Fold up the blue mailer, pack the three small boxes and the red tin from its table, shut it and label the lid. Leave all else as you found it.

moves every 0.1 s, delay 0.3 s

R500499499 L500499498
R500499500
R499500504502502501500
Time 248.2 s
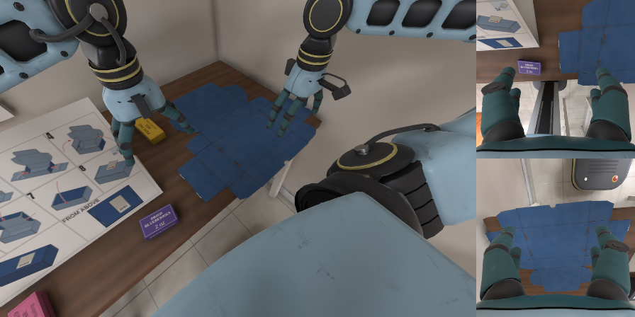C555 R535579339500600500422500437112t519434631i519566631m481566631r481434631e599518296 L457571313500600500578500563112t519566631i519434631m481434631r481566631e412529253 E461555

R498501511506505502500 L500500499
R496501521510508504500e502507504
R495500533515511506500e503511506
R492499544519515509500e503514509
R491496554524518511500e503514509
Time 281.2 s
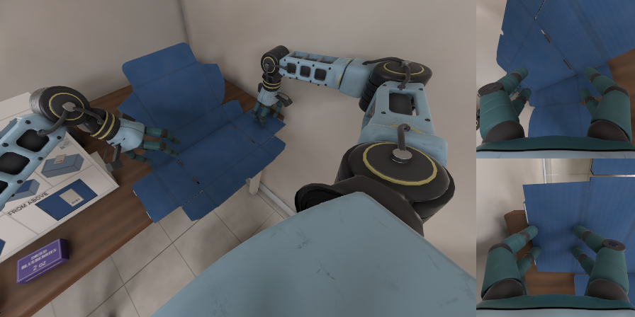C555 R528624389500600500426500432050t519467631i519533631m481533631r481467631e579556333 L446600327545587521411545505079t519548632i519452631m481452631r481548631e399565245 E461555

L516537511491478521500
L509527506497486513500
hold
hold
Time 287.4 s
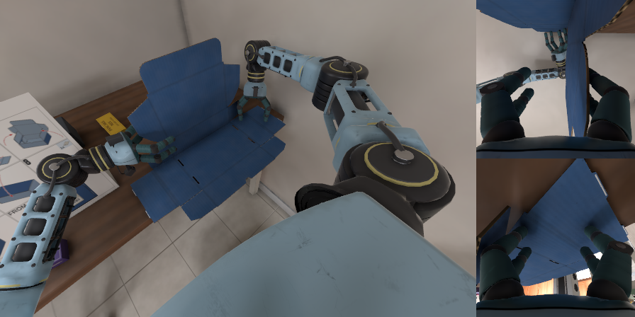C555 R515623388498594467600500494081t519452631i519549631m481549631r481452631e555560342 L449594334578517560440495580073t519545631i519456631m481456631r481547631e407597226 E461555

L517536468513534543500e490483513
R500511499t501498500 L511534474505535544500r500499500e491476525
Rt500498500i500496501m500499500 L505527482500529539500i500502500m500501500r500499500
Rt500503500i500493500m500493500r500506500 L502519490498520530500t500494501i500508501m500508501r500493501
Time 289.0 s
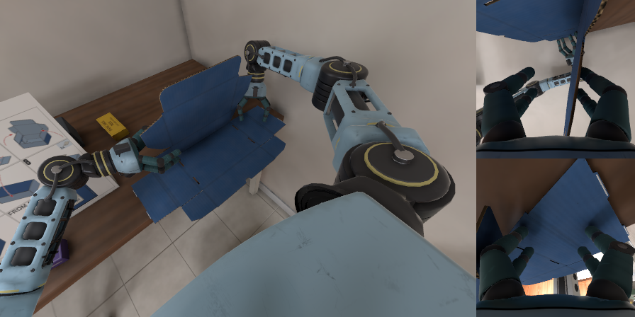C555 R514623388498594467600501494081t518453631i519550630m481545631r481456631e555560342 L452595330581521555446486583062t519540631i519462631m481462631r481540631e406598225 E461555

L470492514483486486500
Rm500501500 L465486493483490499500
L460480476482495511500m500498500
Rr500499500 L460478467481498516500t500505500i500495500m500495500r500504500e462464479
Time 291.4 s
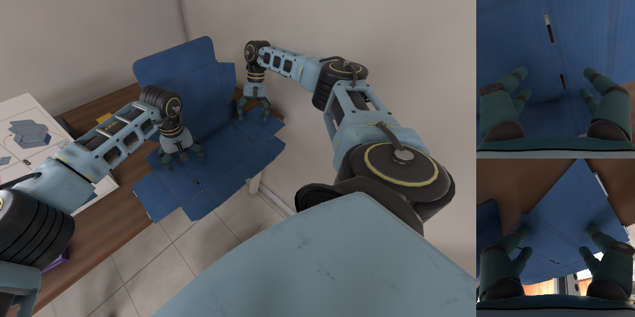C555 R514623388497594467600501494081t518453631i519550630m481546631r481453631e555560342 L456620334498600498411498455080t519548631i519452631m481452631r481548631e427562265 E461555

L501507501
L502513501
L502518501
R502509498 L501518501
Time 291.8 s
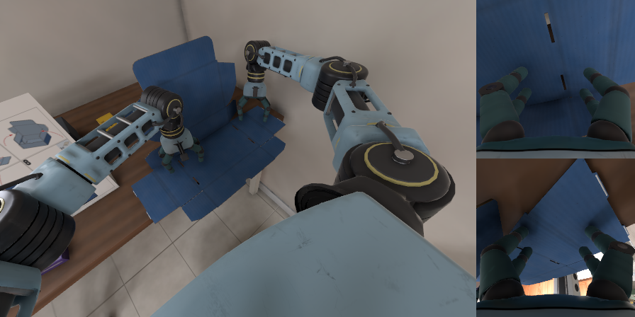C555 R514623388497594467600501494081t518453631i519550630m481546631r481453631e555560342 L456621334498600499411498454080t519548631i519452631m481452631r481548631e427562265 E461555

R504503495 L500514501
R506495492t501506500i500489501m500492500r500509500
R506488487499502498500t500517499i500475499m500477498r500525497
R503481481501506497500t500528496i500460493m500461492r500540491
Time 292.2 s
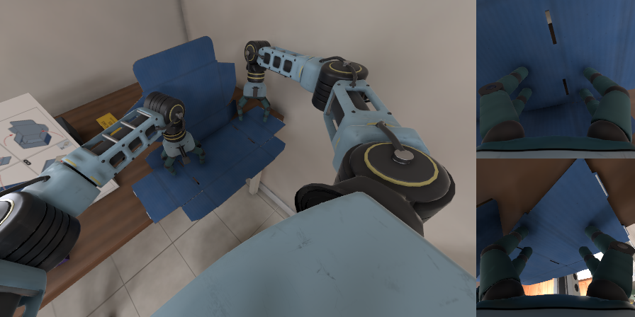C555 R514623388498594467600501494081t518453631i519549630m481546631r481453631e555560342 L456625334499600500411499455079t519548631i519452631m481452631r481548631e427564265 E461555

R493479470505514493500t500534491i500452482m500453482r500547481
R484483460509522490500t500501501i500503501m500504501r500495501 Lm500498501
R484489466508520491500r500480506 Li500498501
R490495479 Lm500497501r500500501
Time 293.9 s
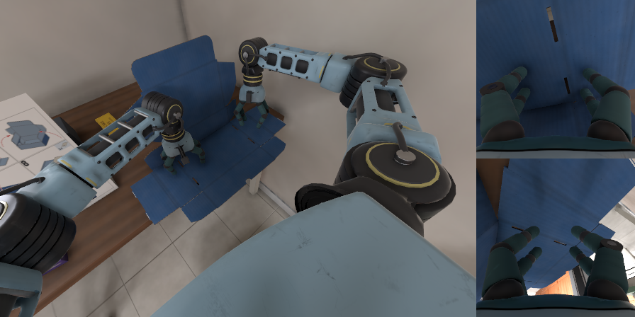C555 R512616372502597475595491471045t519470631i519530631m481530631r481470631e569556336 L457624333500600500411500455080t518547631i519451632m481449632r481549631e426564263 E461555

R473498440517533499500 Li500501500
R477496444515530502500 Lm500505501r500499500
R482494454511525503500 Li500502501
R489494470507516503500 Lm500506501
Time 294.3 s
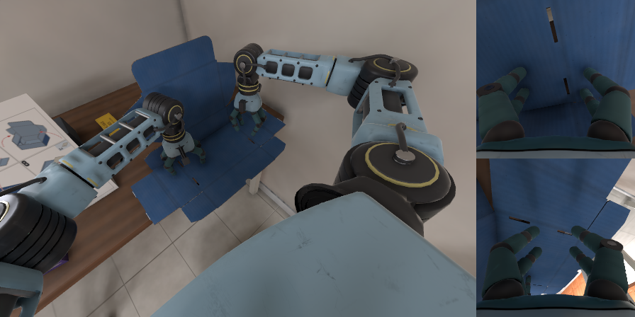C555 R507616363502599487587492451045t519470631i519530631m481530631r481470631e574556335 L456625333499600500411499454082t518548631i519450630m481448631r481548631e426564263 E461555

Li500503502m500507501
Lt501501501
Li500504502m500508501
Lm500508501
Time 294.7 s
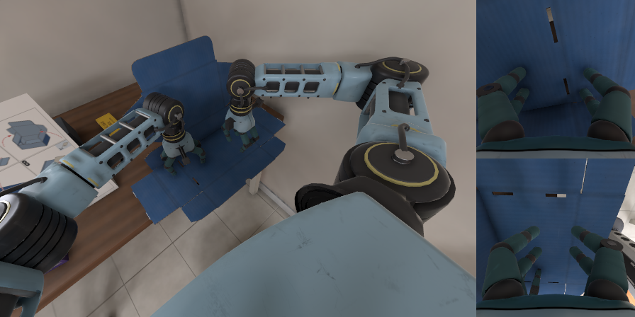C555 R500614348498600503569503428045t519470631i519530631m481530631r481470631e576555333 L456625334499600500411499454082t518548631i519450630m481448630r481548631e426564263 E461555

L500511496
Li500504501m500507501r500501500
Lm500507501
R499500499 Li500505501
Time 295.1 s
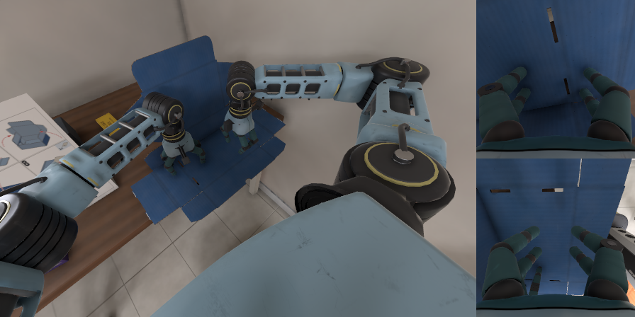C555 R500614346497600503567504426045t519470631i519530631m481530631r481470631e577555333 L456624333500600500411500454082t518548631i519450631m481451631r481548631e426564263 E461555

Lt501500500m500508501
hold
R499500500 Li500505502
Lt501499500
hold
R499500499
R497500499 L498511496i500506501 B500500499
R494500499 L494511495498500502500t501499501 B498499497
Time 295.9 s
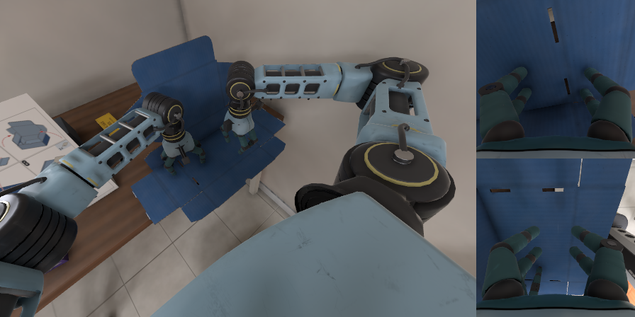C555 R500614347497600503567504426045t519470631i519530631m481530631r481470631e576555333 L457624334500600500411500454082t519549631i519451631m481452631r481548631e426564263 E461555

R490500500500499499500 L490511494498499502500 B497497494
R485499500500498499500 L485511493498498502500t500498501r500500501 B495496492
R480499501500497500500 L482511493499498502500i500506501r500499500 B494495489
R474499500500497500500 L477511492499497502500t500497500m500505501r500499500 B493494486
R470500500500496500500 L473511490498497502500t500497500i500504501m500503501 B492493484
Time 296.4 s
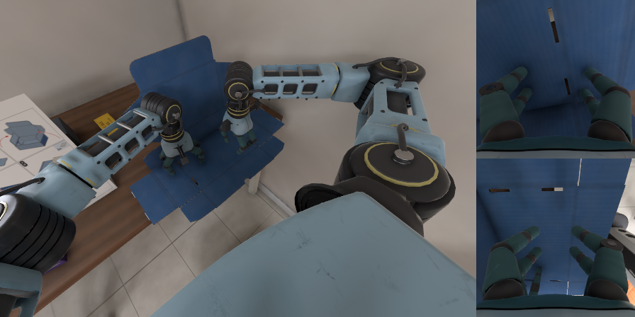C555 R499614346498600503567504426045t519470631i519530631m481530631r481470631e576556334 L456624334500600500411500454082t519549631i519451631m481453631r481548631e426564263 E461555

R466500500500496500500 L470511490498496502500t500495501i500506501m500505501r500494501 B490492482
R463500500500495501500 L467511489498496502500t500493501i500508501m500507501r500490501 B489492480
R460500499500495501500e462502510 L465511488498496502500t500494501i500506501m500504501r500492501 B488491478
R457500498500494501500e458501509 L462511486498496502500t500496500i500503500m500502500r500495500 B488490477
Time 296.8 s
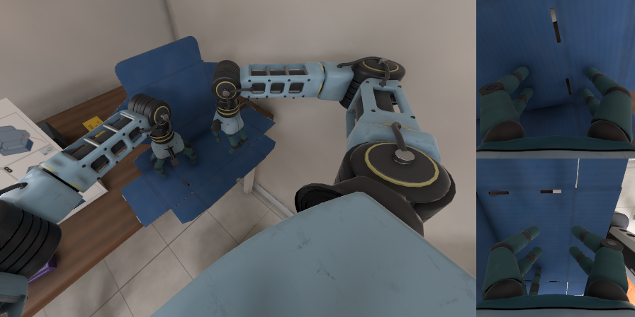C555 R492614347498600503570503428045t519470631i519530631m481530631r481470631e569557337 L449624333500600501413500450081t519551631i519453631m481455631r481549631e421564261 E461555

R455500497501494500500 L460511485498495502500i500501500m500499500r500497500 B488490477
R454500497501494501500 L459511484498495501500i500499500m500498500r500499500 B487490476
R453500495501494501500 L459511484498495501500m500497500 B487490476
R453499494500494501500 L459511483498495501500 B487490476
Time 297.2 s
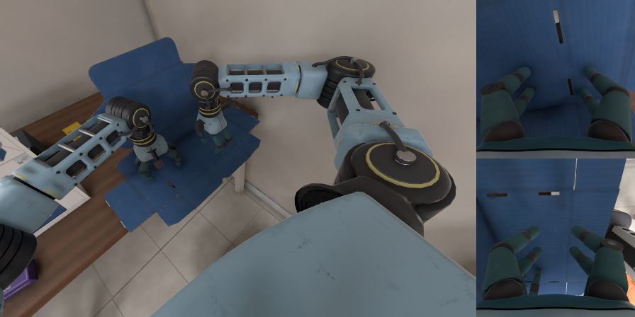C555 R478614347498600502574503433045t519470631i519530631m481530631r481470631e556558341 L436624330500600501417500445076t519549631i519456631m481458631r481546631e413564257 E461555

R454499494500494501500 L461511483498495501500t500498500i500498500m500496500r500501500 B487490477
R455500494500494500500 L462511483498495501500i500498501 B488490477
R458500493501494501500 L464511482498495501500i500497501 B489491479
R460500493501494501500 L466511483498495501500t500499501 B489492480
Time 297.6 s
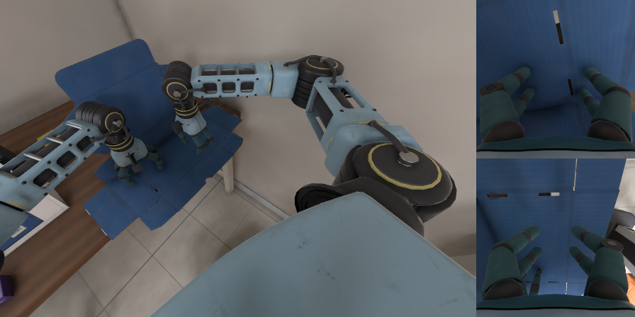C555 R465614346498600502578503437045t519470631i519530631m481530631r481470631e543559342 L424624326499600501420500440076t519548631i519456630m481458631r481546631e407564252 E461555

R463500493501495501500 L468511484498496501500 B490492482
R467500493500496501500 L472511484498496501500 B491493484
R472500494500496500500 L476511486498497501500 B492494486
R476500495 L479511487498497501500 B494495488
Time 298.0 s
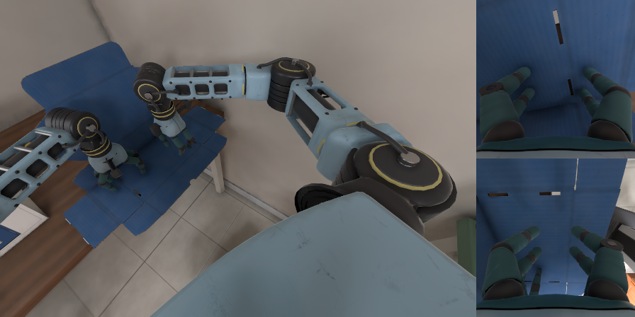C555 R449614344498600502582503444045t519470631i519530631m481530631r481470631e527559340 L410624321499600501424500434076t519548631i519456630m481457631r481546631e400564245 E461555

R481500495501497500500 L484511489 B495496491
R486500497 L488511491 B497497494
R491500497 L492511493499499501500m500498501 B498499497
Lt500502500
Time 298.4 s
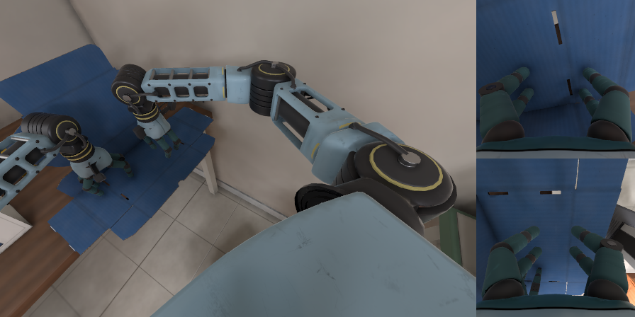C555 R439614342498600502585503447045t519470631i519530631m481530631r481470631e516559337 L401624318500600500428499431076t518547631i519454631m481456631r481547631e397563242 E461555

R497501499
hold
hold
R499500500
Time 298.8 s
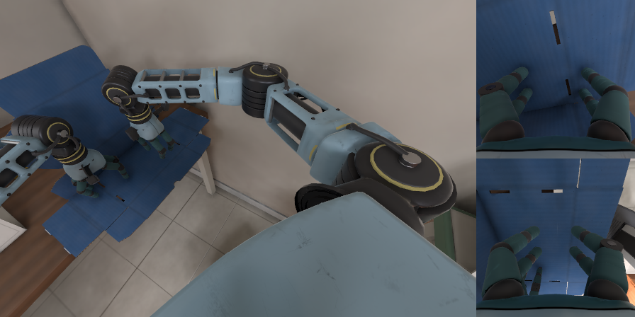C555 R435614341498600502586503449045t519470631i519530631m481530631r481470631e513559336 L398624316500600499429499430076t518544631i519452631m481453631r481547631e395563240 E461555

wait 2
L499500499500500500500 E507498
E528491
E561481
E594471
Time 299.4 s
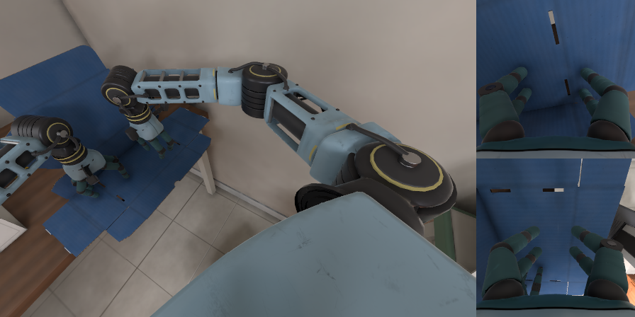C555 R435614341497600502586504449045t519470631i519530631m481530631r481470631e513559336 L398624316500600499428499430076t518543631i519451631m481452631r481547631e395563240 E461555

E617464
L501501499 E623462
E611466
E582475
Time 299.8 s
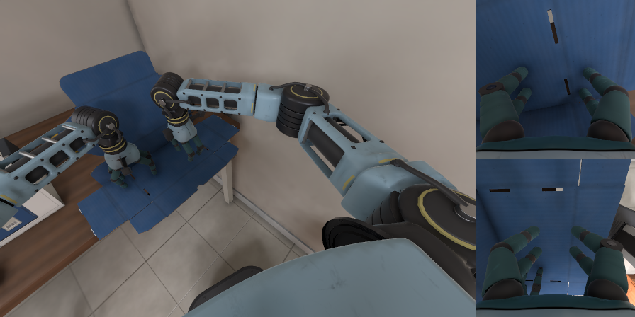C551 R465615352498600503570503429045t519470631i519530631m481530631r481470631e539560327 L423625337500600500413500451079t518547631i519452631m481452631r481547631e401564264 E476551

L500501499
hold
hold
hold
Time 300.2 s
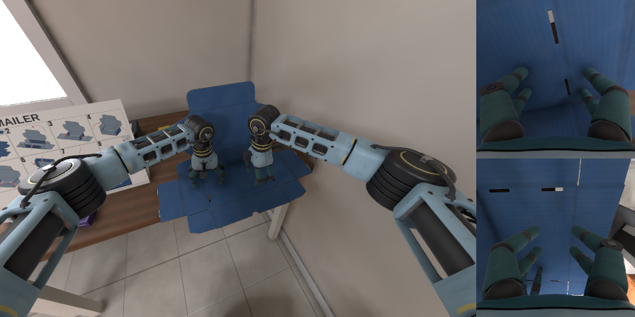C543 R520618354500600504532503405045t519470631i519530631m481530631r481470631e576562299 L476628358500600500400500493079t518547631i519452631m481452631r481547631e424567302 E502543

hold
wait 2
R499503481506503497500 L500507499t500501500i500499500m500499500r500501500
R498507461512506495500 L500512499
R499510441517507494500
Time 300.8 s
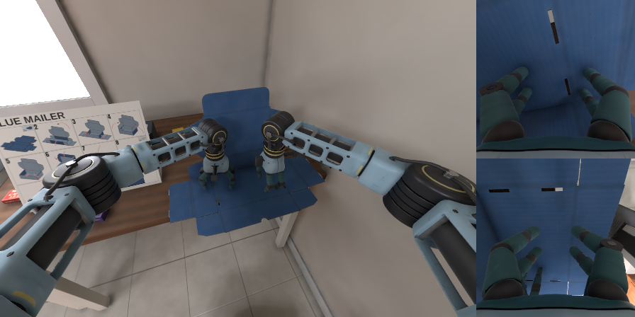C542 R525618353500600503528503404045t519470631i519530631m481530631r481470631e579563296 L481628359500600500400500497079t518547631i519453631m481453631r481547631e427567305 E504542

R500513433518508495500 Lr500501500
R501519434522510500500 L499512499
R499524442527512505500 Li500498500m500498500
R495528463529512512500 Lr500501500
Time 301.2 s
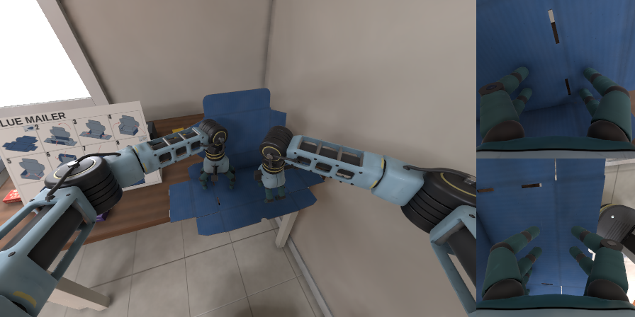C542 R525620341506598517523515404045t519470631i519530631m481530631r481470631e586563294 L481628360500600500400500497079t518548631i519453631m481453631r481547631e428567306 E504542

R491528485527511515500 Lt501500500i500497500m500497500
R489521507519507512500
R489511520509503507500
R490498525500499502500
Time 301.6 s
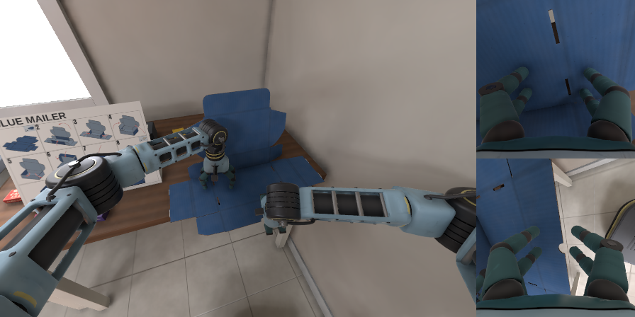C542 R525627326504589545509545411045t519469631i519530631m481530631r481469631e596568288 L481628361500600500400500497079t518548631i519453631m481453631r481547631e428568307 E504542

R493486525493496500500t500496500i500504500m500504500r500496500 Lm500496500
R500476522488491499500 Li500496500
R506469523485486499500t500494500i500506500m500504499r500494500 Lr500502500
R510467527484483499500t500495500i500505500m500500499r500495500
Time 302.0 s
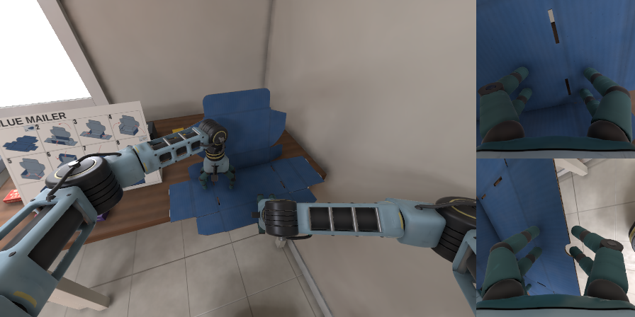C542 R521631330499584555501555416045t519469631i519530631m481530631r481469631e596573287 L481628361500600500400500497079t519548631i519453631m481453631r481548631e428568307 E504542

R511468531485482498500t500494500i500507500m500500499r500493500 L499512498i500497501r500502501
R510471534487485498500t500495500i500506500m500499500r500494500
R509475537489490498500t500494500i500504500m500502500r500493500 Li500499501m500498501
R506481540491494499500t500494500i500503500m500502501r500494500 Lt499502501i500501501
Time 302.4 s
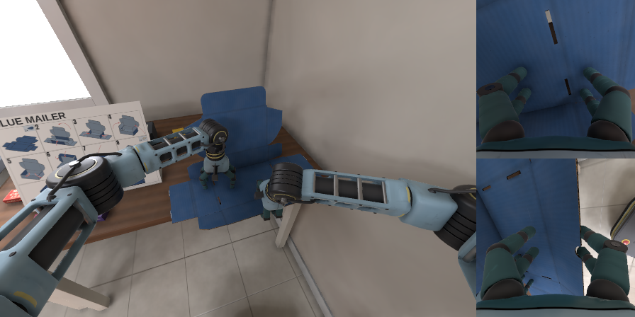C542 R523622338494592539516540410060t519463631i519539631m481543631r481464631e596567288 L481628361500600500400500497080t519547631i519451631m481451631r481548631e428567306 E504542

R501487542493497499500 Lm500500501
R496494543494499498500i500498500m500497501 Li500504501m500501501r500499500
R492500542495500498500i500496500 Lt499504500i500505501m500503501
R490506537496500498500i500494500m500492501 Li500506501
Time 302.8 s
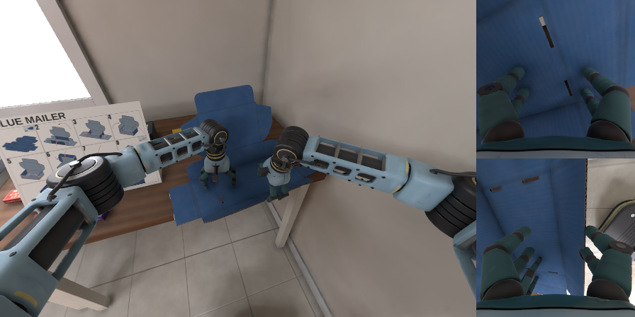C542 R525615349492596527527528408078t519456631i519550631m481549631r481456631e593562291 L481628361499600500400499496082t519546631i519447631m481448631r481550631e428567307 E504542

R490510531i500492501m500488501 Lt499504500i500506501m500504501
R493511521i500489501m500484502 Li500506500m500504500
Ri500488501m500480502 Lr500497499
R499500500i500496500m500480502 Li500506500r500496500
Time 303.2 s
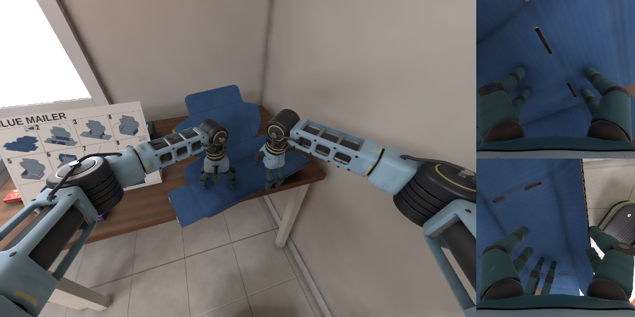C542 R524614361494598519528520406083t519454631i519554630m481557629r481455631e582561296 L481629361500600501400500496083t519548631i519449631m481450631r481550631e428568307 E504542

R502493489503500500500t500501500i500499500m500491502r500501500 Li500506501
R506490478504500501500t500506500i500493500m500490501r500509500 Lt500500501m500503501
R508490470504500501500t500509500i500488500m500488501r500513500 Lr500497500
R508497471500500500500t500505500i500492500m500491500r500508500 Lt500499500i500506501
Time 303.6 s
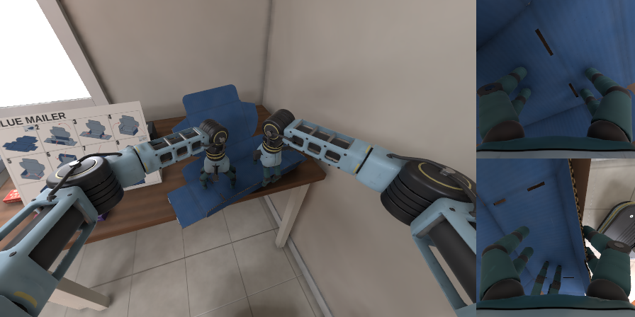C542 R523617364494598519528520406073t519454631i519543631m481549630r481455631e577562297 L481628361500600500400500496083t519550631i519451631m481451631r481549631e428568307 E504542

R506506476495500499500t500498500i500503500m500498500r500498500
R503516485490500498500t500493500i500509500m500505499r500490500 Lt499498500i500507501m500503501r500500501
R501523491486500496500i500509500 Lm500504501
R500527496483500495500 Lt499498501r500501501
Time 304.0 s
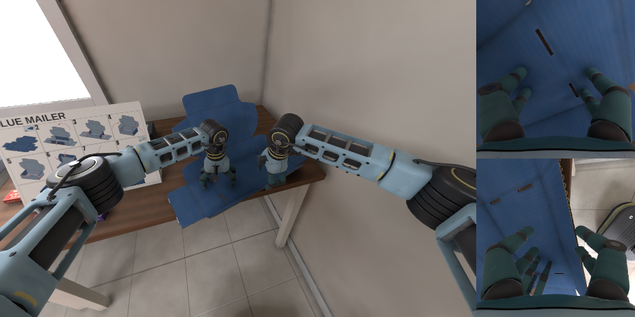C542 R525614355494597523528524407059t519461631i519536631m481539632r481465631e586561294 L481628360500600500400500496083t519550631i519451631m481451631r481547631e428567306 E504542

R499527498483500495500 Lt499497501
R498524499488500496500m500502500 Li500508501
R498521500
R498520501 Lt500496500m500504501
